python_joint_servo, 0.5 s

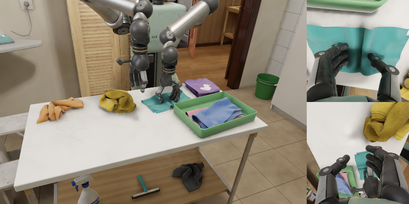R joints 135 40 -132 102 -74 30 -38, 532 -295 949, 0 0 -100, -100 -1 0, 40, tips 0 -30 145, 23 28 147, 0 28 147, -23 28 147. L joints 115 -16 -121 81 -57 30 -78, 480 -126 819, -1 3 -100, 7 -100 -3, 48, tips 0 34 144, 23 -32 146, 0 -32 147, -23 -32 147. Torso joints 604. Base. Camera 1327 -592 1374, -78 36 -51, 40 92 3
right.servo_j([2.362, 0.706, -2.313, 1.772, -1.290, 0.527, -0.658])
right.gripper.move(0.040)
right.move_thumb(0.000, -0.030, 0.145)
right.move_index(0.023, 0.028, 0.147)
right.move_middle(0.000, 0.028, 0.147)
right.move_ring(-0.023, 0.028, 0.147)
left.servo_j([2.016, -0.273, -2.113, 1.420, -0.998, 0.527, -1.358])
left.gripper.move(0.048)
left.move_thumb(0.000, 0.034, 0.144)
left.move_index(0.023, -0.032, 0.146)
left.move_middle(0.000, -0.032, 0.147)
left.move_ring(-0.023, -0.032, 0.147)
torso.move(0.604)
base.move(0.000, 0.000, 0.000)

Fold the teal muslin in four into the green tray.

right.move_middle(0.000, 0.028, 0.146)
left.servo_j([2.013, -0.279, -2.118, 1.415, -1.002, 0.531, -1.359])
left.gripper.move(0.027)
left.move_thumb(0.000, 0.021, 0.142)
left.move_index(0.023, -0.023, 0.146)
left.move_middle(0.000, -0.023, 0.146)
left.move_ring(-0.023, -0.023, 0.146)
